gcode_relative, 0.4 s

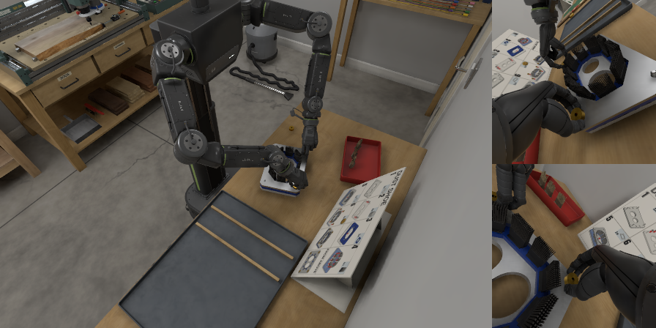R 551 -120 901, -2 0 -100, 89 46 -2, 16, tips 10 25 104, 20 52 105, 5 55 106, -8 34 51, -18 33 46. L 489 59 900, 0 1 -100, -49 87 1, 17, tips 12 -24 104, 20 -55 105, 5 -54 104, -8 -34 50, -18 -34 45. Base. Camera 831 -752 1873, -40 48 -78, 80 59 -5

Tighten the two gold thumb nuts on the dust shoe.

T1 G91 G1 X0.6 Y0.5 Z0.4 A0.1 B0.0 C-27.6 S1.5
T1 M100 (thumb) 1.4 -0.2 -0.1
T1 M100 (ring) 0.2 0.7 -3.8
T1 M100 (little) -0.5 1.0 -1.8
T2 G91 G1 X0.6 Y1.3 Z0.3 A-0.2 B0.1 C-27.8 S2.3
T2 M100 (ring) 0.1 -0.9 -1.1
T2 M100 (little) -0.4 -1.0 -1.7
